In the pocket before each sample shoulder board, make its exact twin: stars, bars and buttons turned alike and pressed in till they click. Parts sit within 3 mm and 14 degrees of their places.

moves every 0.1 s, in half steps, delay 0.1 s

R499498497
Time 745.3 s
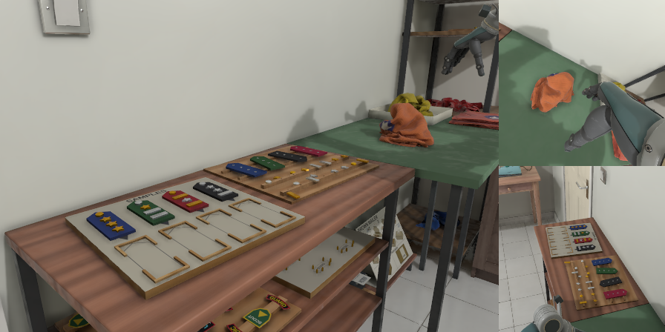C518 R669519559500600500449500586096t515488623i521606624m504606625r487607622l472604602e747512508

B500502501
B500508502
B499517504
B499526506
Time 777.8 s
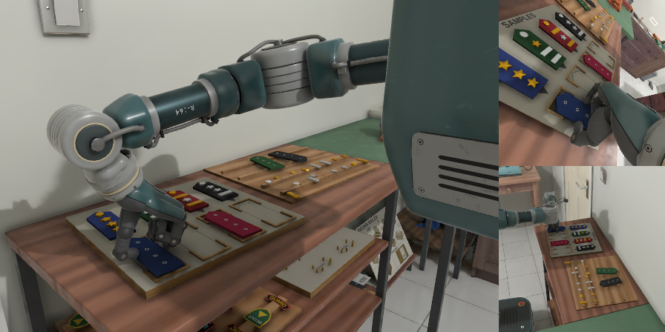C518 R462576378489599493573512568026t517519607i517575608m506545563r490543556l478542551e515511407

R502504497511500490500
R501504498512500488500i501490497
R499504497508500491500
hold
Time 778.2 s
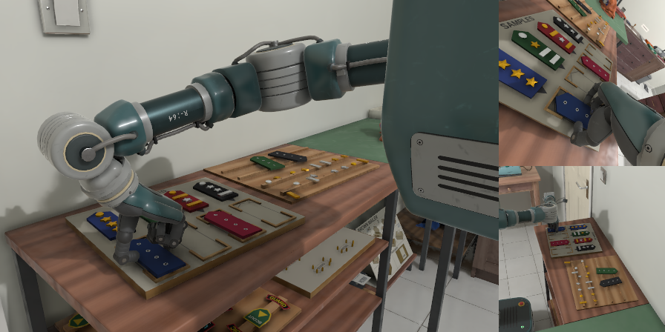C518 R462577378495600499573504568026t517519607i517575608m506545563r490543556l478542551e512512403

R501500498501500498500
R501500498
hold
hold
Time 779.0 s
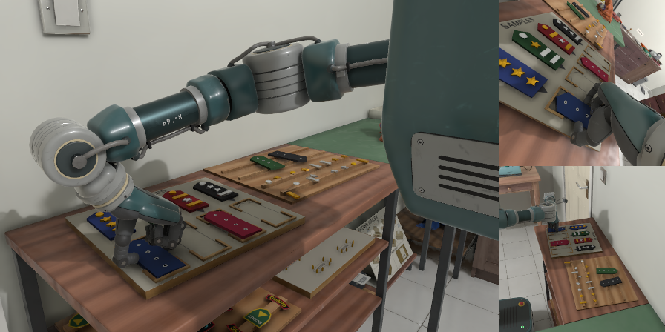C518 R462577377497600501573501568026t517519607i516575608m506545563r490543556l478542551e511512401

Rt499498501i500502500
Rt500497502i500503501
Ri499503501m500499503r500499502l500499501
Rt500498500m500500506r500496504l501498505
Rm500500506r500499505l500499503
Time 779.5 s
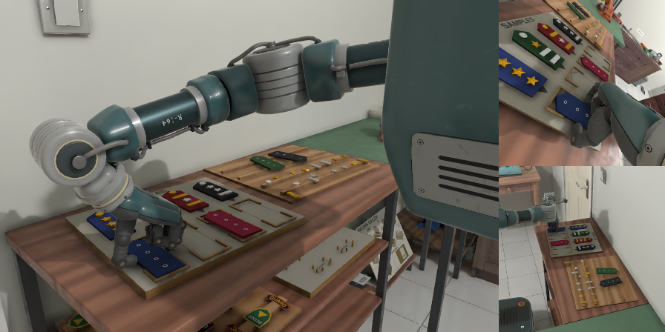C518 R462577377497600501573501568031t516516609i516578608m506544563r490543556l478542551e511512400

R502498501m500500506r500499503l501498505
Rm500499505r499501505l501499504
R501496498m500499504
R501494498m500500503l500500502
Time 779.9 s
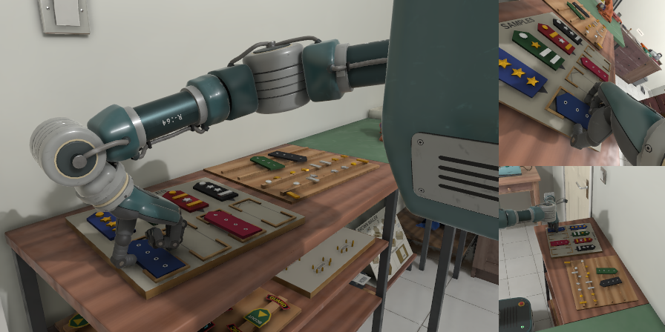C518 R462577378497600501573501568032t516515608i516579609m506544571r490541561l479539557e512512401

R501490498r500500502l500500501
R503486499
R503480502
R505474508r500499501
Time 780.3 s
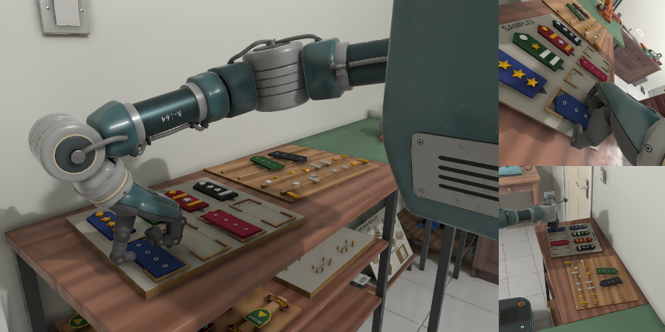C518 R462576377497600501573501568032t516515608i516579609m506544574r490541565l478539559e511511401

R512470522e510472525
R523472540
R533478565500498500500
R543484583501496498500
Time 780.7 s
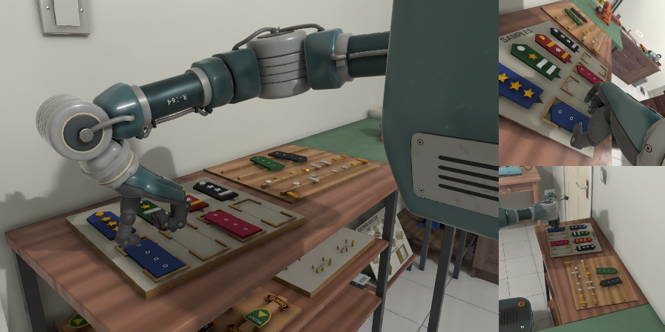C518 R464570382497600501573501568032t516515608i516579609m506544574r490540566l478539559e513506406

R549490596
R550496601501498498500e555458571
R551500604500498500500e559448564
R552498602498496499500e562458559
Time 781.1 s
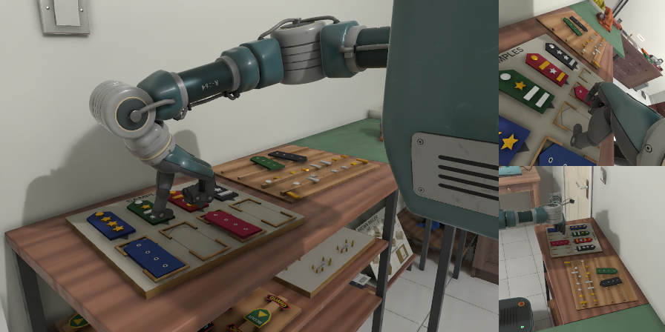C518 R473568401498600501572501570032t516515608i516579609m506544574r490540566l478539559e524500421

R552500602
R551500604501498498500
R549496603501498498500
R550498601
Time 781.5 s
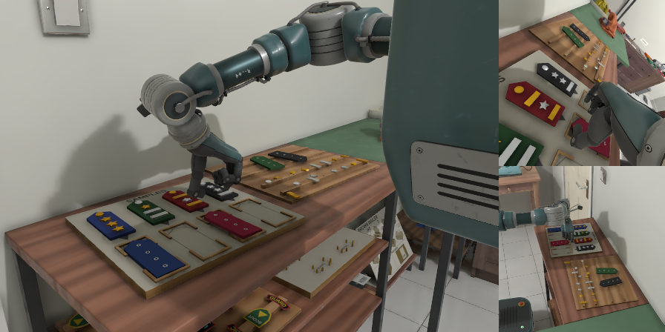C518 R484568423498600500570501571032t516515608i516579609m506544574r490540566l478539559e538494433

R550500601500496500500
R550500601
R550498601501498498500
R549498603501498498500
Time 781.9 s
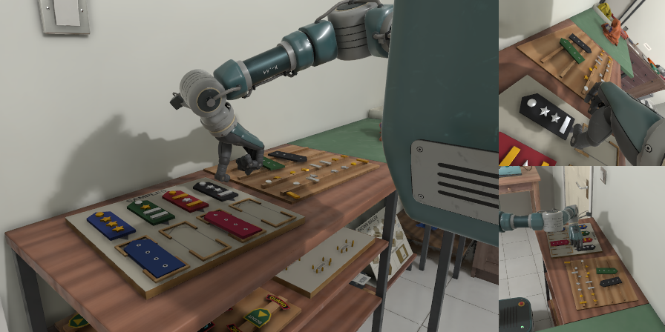C518 R496568448498600500569501573032t516515608i516579609m506544574r490540566l478539559e556492443

R549500603501496498500
R550500601
R550498601
R550498601502498501500
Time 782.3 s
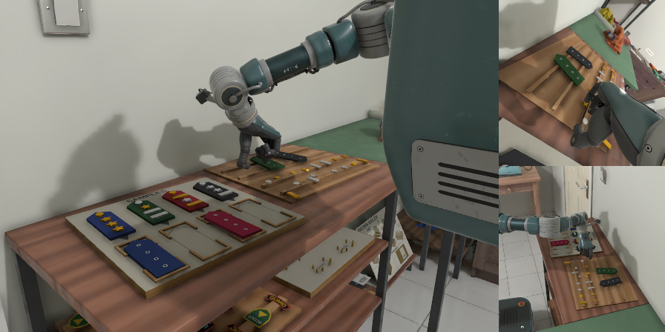C518 R505568467499600500567501574032t516515608i516579609m506544574r490540566l478539559e566491446

R550500601502496501500e537496509
R550502601501496498500e529502506
R549504603e521510504
R549508600501498498500
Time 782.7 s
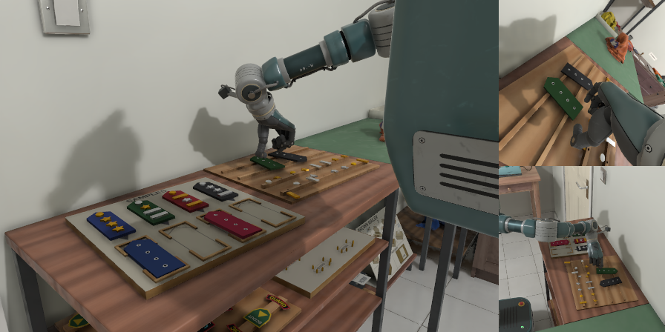C518 R515568489499600500566501575032t516515608i516579609m506544574r490540566l478539559e574491448

R545508591502496501500
R539508578
R528506557
R517504537
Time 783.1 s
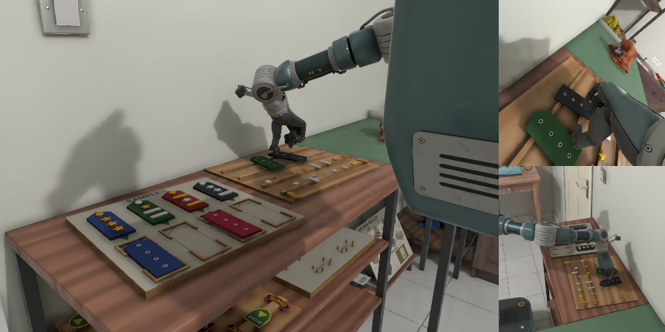C518 R526571511500600499564501577032t516515608i516579609m506544574r490540566l478539559e577495448

R508502517
hold
R500498496501500498500
R500498496
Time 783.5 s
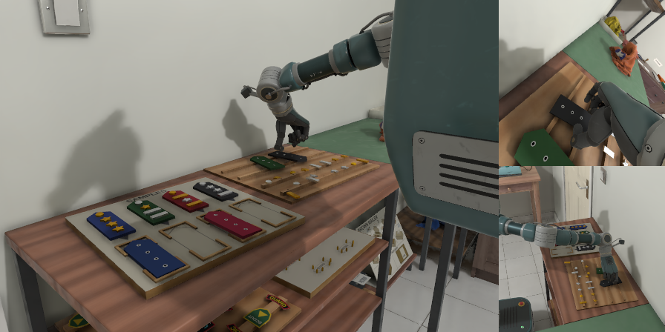C518 R527571515500600500564501577032t516515608i516579609m506544574r490540566l478539559e576496448

hold
hold
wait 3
R499498494
hold
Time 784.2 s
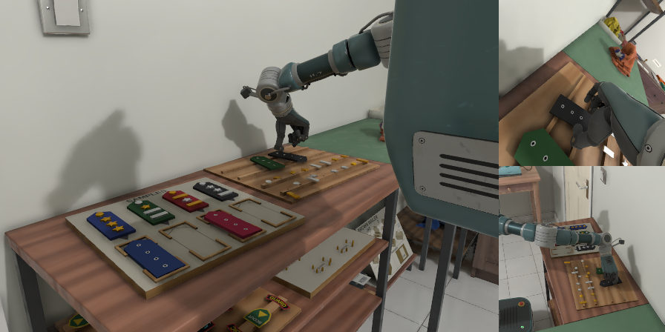C518 R527571515500600500564500577032t516515608i516579609m506544574r490540566l478539559e576496448

hold
hold
R500496496
hold
hold
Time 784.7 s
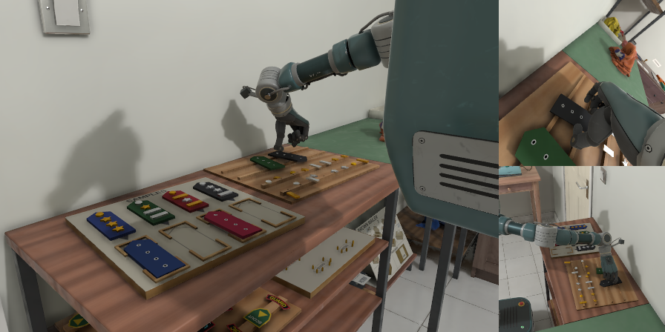C518 R527571514500600500564500577032t516515608i516579609m506544574r490540566l478539559e576496448

hold
R499504497
R499512497
R499518497
R499520497
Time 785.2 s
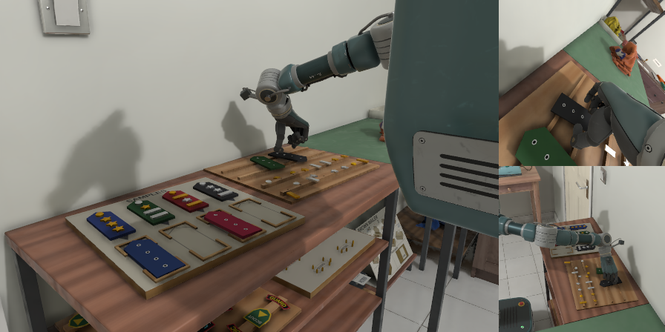C518 R527573514500600500564500577032t516515608i516579609m506544574r490540566l478539559e576497448

R499518497
R499512497
R500506496
hold
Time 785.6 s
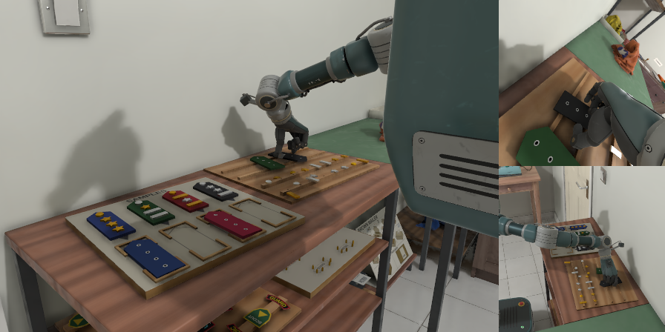C518 R527576515500600500564500577032t516515608i516579609m506544574r490540566l478539559e574499448

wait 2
Rt500504498i501495499
hold
Rt500504499
Rt501505500i501495500
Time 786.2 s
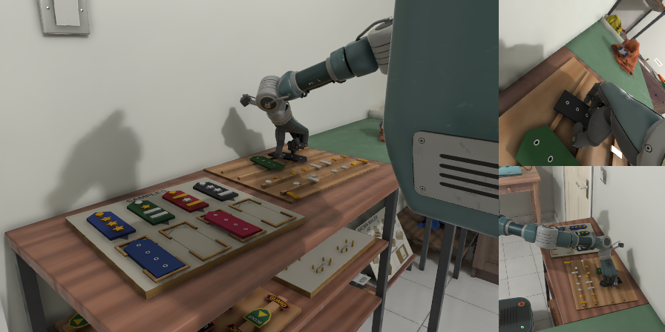C518 R527577514500600500564500577027t516518607i516575608m506544574r490540566l478539559e575499448

Rt500501500i500498500
Rt500504499i500495498m500500498r500500498l501500499
Rt500508497i501491496m500500497r500500497l501500497
Rt501510497i502490496m500500497
Rm500500497r500500497
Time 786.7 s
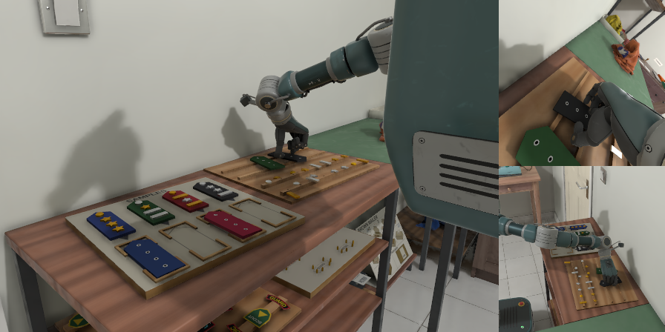C518 R527577514500600500564500577026t517519607i516575608m506544572r490540563l479539557e575499448

Rt500510497i502489496m500500497r500500497l501500498
Rm500500497l501500498
Rm500500497r500500497l500500498
Rm500500497l500500498
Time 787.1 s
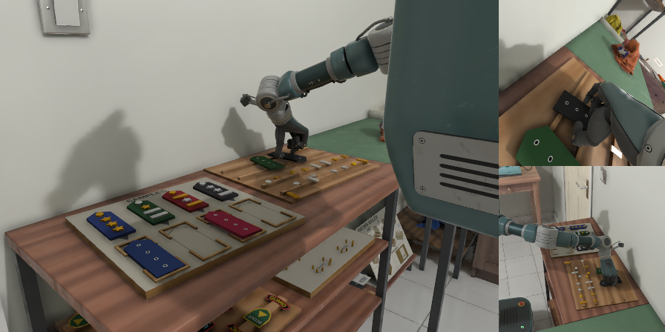C518 R527577514500600500564500577026t517519607i517575608m506544568r490540561l479539555e575499448

R499496497
R499490497m500500497r500501498l500501498
R499480497
R500470496
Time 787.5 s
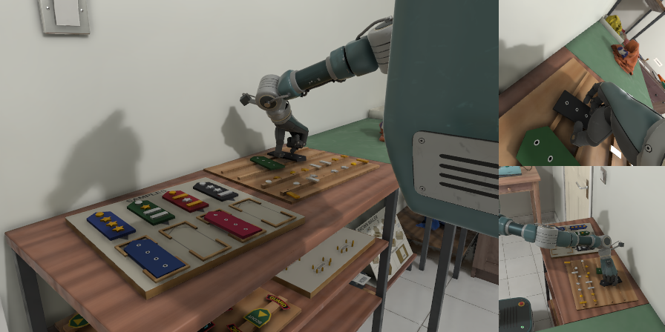C518 R527576514500600500564500577026t517519607i517575608m506544565r490540558l479540553e575499448

R500466488500506500500m500501498r500501498l500501499
R501464479500512500500
R499468467499520502500
R499476455499528502500r500502499l500501499
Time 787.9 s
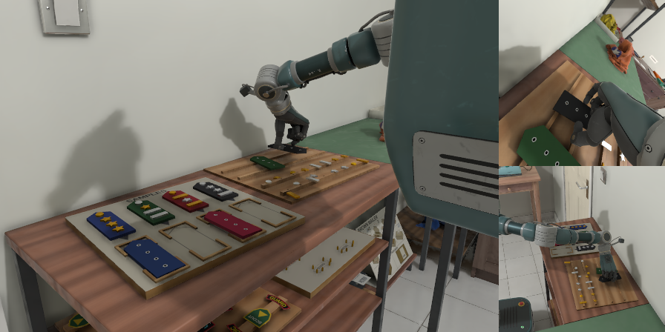C518 R527568511500600500570500572026t517519607i517575608m506545563r490541556l478541551e576494448

R500484446500534500500
R501492442500538500500
R499498441499540502500
R499500441499540502500
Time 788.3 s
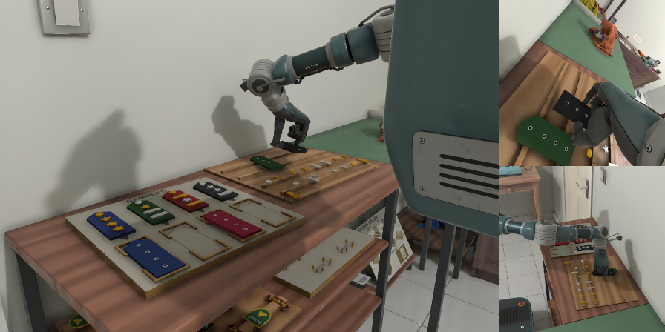C518 R527566501499600500584501554026t517519607i517575608m506545563r490543556l478542550e576493448

R498500442497540501500
R500498443497540501500
R500498443500540500500
R499498445500540500500
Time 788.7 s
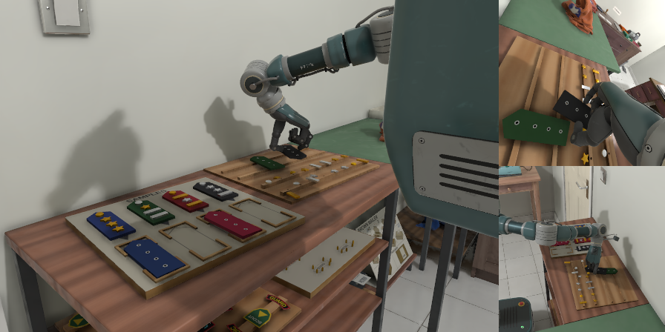C518 R527567490498600499596502527026t517519607i517575608m506545563r490543556l478542550e574494448

R498498447499540502500
R498498447499540502500e494496499
R499498448499540502500e492484498
R498498450499540502500e494488499
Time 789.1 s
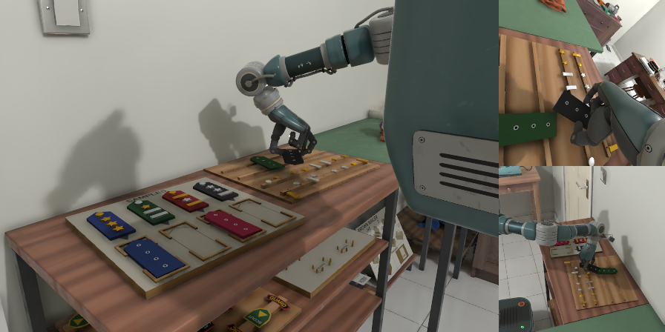C518 R526567479497600500600503499026t517519607i517575608m506545563r490543556l478542550e574495448

R497498451500540500500
R499498452500540500500
R499500452501540503500
R498498454501540503500
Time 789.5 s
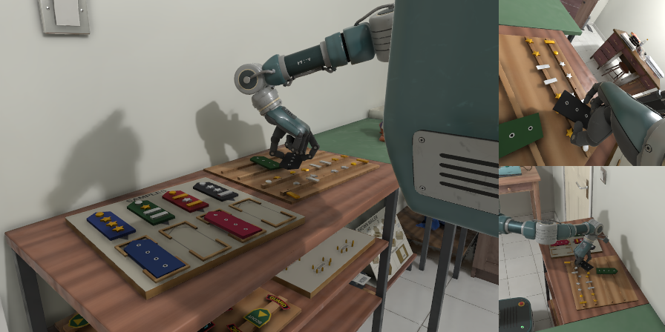C518 R526567469496600502595504470026t517519607i517575608m506545563r490543556l478542550e574493448

R495498455499540502500
R493498454500540500500
R495500455502540501500
R496498457502540501500
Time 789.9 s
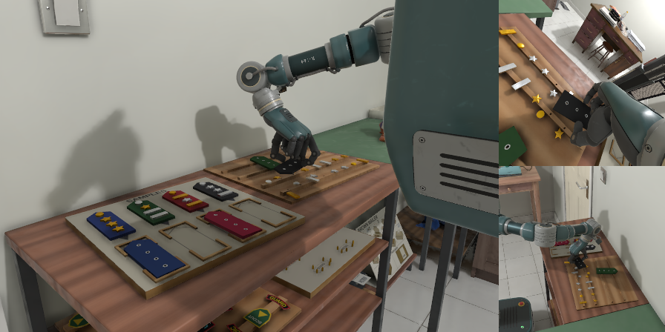C518 R525567461496600503583505444026t517519607i517575608m506545563r490543556l478542550e577495448

R495498459501540503500
R493498458499540502500
R492500460500540500500
R492500460502540501500
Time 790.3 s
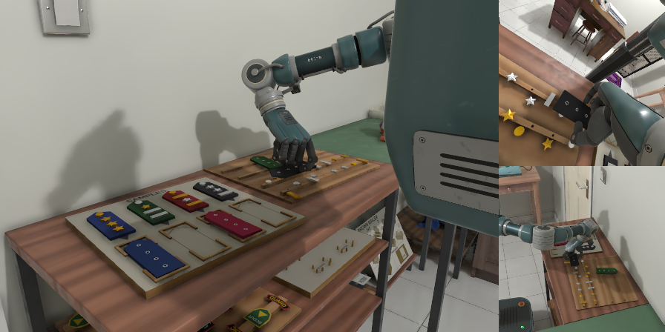C518 R523566452496600505563506423026t517519607i517575608m506545563r490543556l478542550e581495449

R492498460502540501500
R491498461502540501500
R490498463502540501500
R489498465501540503500
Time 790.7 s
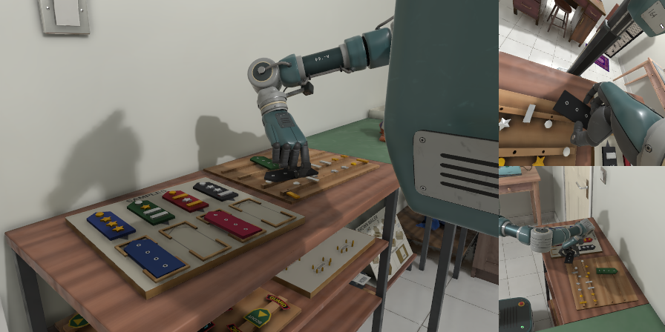C518 R521567445498600508538508408026t517519607i517575608m506545563r490543556l478542550e585496449

R489498465502540501500
R489500465502540501500
R486498466502540501500
R485498467500540500500
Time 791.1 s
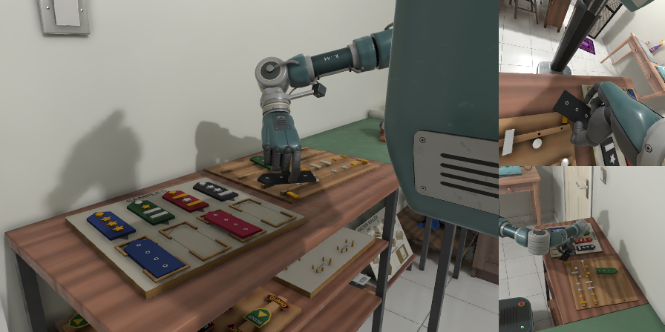C518 R519567438499600509510509401026t517519607i517575608m506545563r490543556l478542550e589497449

R485498467500540500500
R485500467502540501500
R484498469502540501500
R480498467502540501500
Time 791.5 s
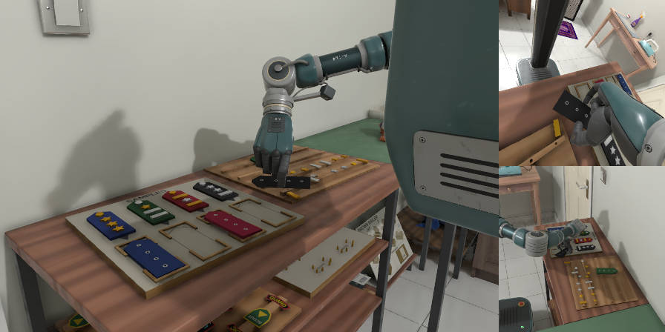C518 R516567432502600510481510402026t517519607i517575608m506545563r490543556l478542550e593497449

R479502469503540499500
R479506469503540499500
R478510470500540500500
R478514470500540500500
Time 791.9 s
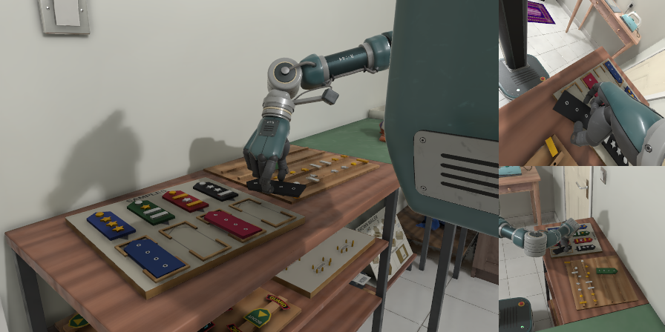C518 R512567426505599510454511412026t517519607i517575608m506545563r490543556l478542550e595496449

R478518470500538500500t498510497
R477520472503534499500
R481520477503526499500
R486518484500518500500
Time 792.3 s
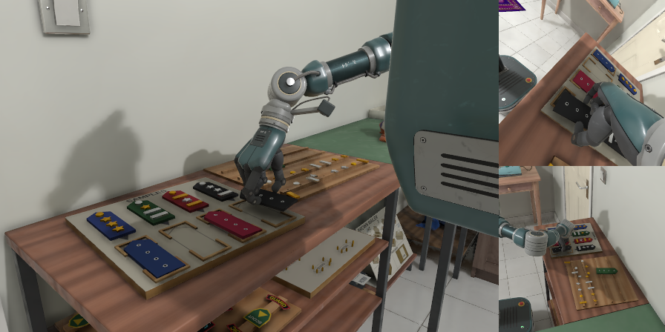C518 R507571421509599509433512427026t515519607i517575608m506545563r490543556l478542550e594496449

R493512489500512500500
R499506494
hold
hold
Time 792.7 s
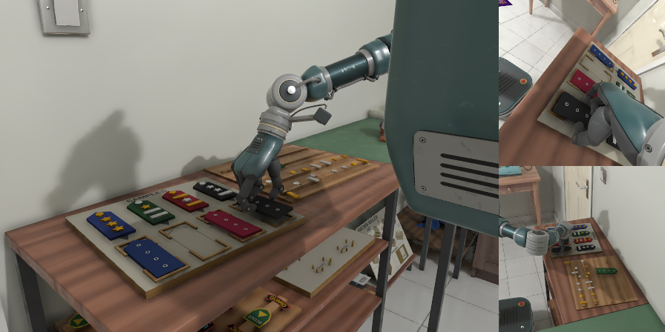C518 R506574419509599508428512432026t515519607i517575608m506545563r490543556l478542550e592496449

hold
R499500497
Rt501510497i501489497
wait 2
R501504498500504500500e500496500
R501508498498508499500
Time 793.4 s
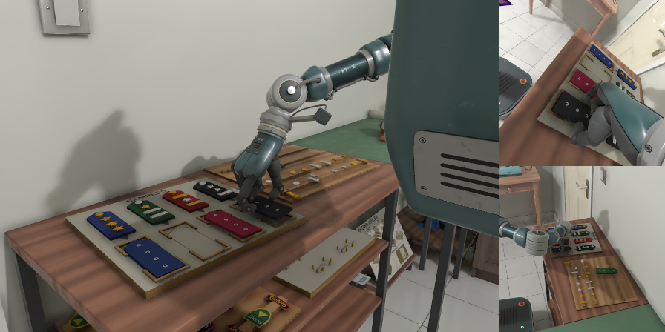C518 R506574419509599508428512432026t515519607i516575608m506545563r490543556l478542550e592496449

R501508498
R500508496
R500504493
R501502491499500502500
